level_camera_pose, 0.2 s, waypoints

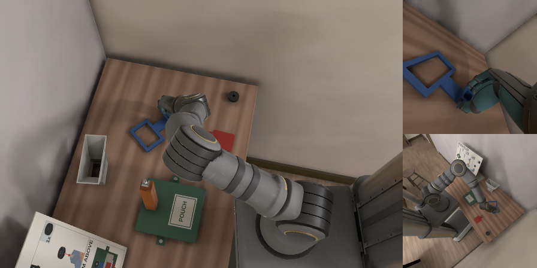R -61 1144 565, 0 100 0, -67 0 74, 26, tips 13 16 105, 18 55 106, 3 54 106. Base. Camera 1166, 3 91 40, 100 -3 0
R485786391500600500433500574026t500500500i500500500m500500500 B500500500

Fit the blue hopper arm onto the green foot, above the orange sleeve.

R485786391500600500433500574009t500515497i499493497m501494498
